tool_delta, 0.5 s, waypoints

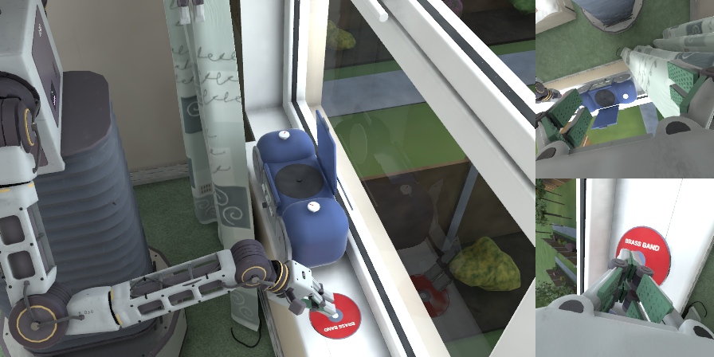R 123 1043 662, 71 70 5, -70 71 -3, 0. L -175 572 1098, 0 100 0, -24 0 97, 112. Camera 1101, 0 70 71, 100 1 0

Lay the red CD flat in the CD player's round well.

R499502506500500500500 L500500500
